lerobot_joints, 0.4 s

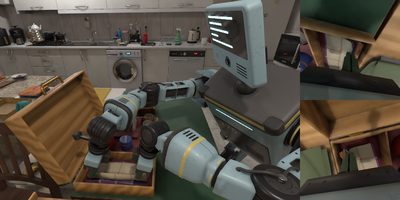R joints 130 10 -94 49 79 -85 -108, 727 -146 859, 26 -16 -95, -53 -85 0, 2. L joints 129 8 -90 82 -97 78 -138, 582 -52 856, 25 -17 -95, 54 84 -1, 2. Torso joints 288. Base. Camera 736 342 1386, -41 -79 -46, -88 47 -1
{"right_j1.pos": 129.7, "right_j2.pos": 10.3, "right_j3.pos": -94.3, "right_j4.pos": 49.4, "right_j5.pos": 79.1, "right_j6.pos": -84.9, "right_j7.pos": -108.1, "right_grip.pos": 2, "left_j1.pos": 128.6, "left_j2.pos": 8.1, "left_j3.pos": -90.0, "left_j4.pos": 81.8, "left_j5.pos": -97.3, "left_j6.pos": 77.9, "left_j7.pos": -137.6, "left_grip.pos": 2, "t1.pos": 287.6, "forward.pos": 0.0, "left.pos": 0.0, "turn_left.pos": 0.0}

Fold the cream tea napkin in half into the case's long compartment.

{"right_j1.pos": 128.5, "right_j2.pos": 8.1, "right_j3.pos": -94.3, "right_j4.pos": 46.0, "right_j5.pos": 78.5, "right_j6.pos": -83.8, "right_j7.pos": -109.0, "right_grip.pos": 0, "left_j1.pos": 127.7, "left_j2.pos": 9.0, "left_j3.pos": -90.5, "left_j4.pos": 81.9, "left_j5.pos": -98.0, "left_j6.pos": 76.9, "left_j7.pos": -138.4, "left_grip.pos": 0, "t1.pos": 287.6, "forward.pos": -0.2, "left.pos": 0.2, "turn_left.pos": 0.0}
